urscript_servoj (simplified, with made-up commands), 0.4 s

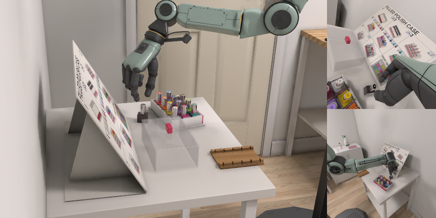R joints 23 16 79 31 -74 -58, 626 -107 91, 0 0 -100, 85 53 0, 14, tips 19 33 148, 20 79 150, 8 52 89, -13 49 80. Torso joints 798. Base. Camera 865 1152 632, -22 -88 -42, -97 23 2
servoj([0.3941, 0.2760, 1.3756, 0.5348, -1.2852, -1.0134])
rq_move(225)
set_thumb([0.019, 0.033, 0.148])
set_index([0.020, 0.079, 0.150])
set_middle([0.008, 0.052, 0.089])
set_ring([-0.013, 0.049, 0.080])
set_torso([0.798])
set_base([0.000, 0.000, 0.0000])

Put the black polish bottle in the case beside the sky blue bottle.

servoj([0.3906, 0.2750, 1.3591, 0.5327, -1.2512, -0.9950])
set_middle([0.007, 0.053, 0.089])
set_ring([-0.013, 0.048, 0.079])
set_base([0.000, 0.000, -0.0001])
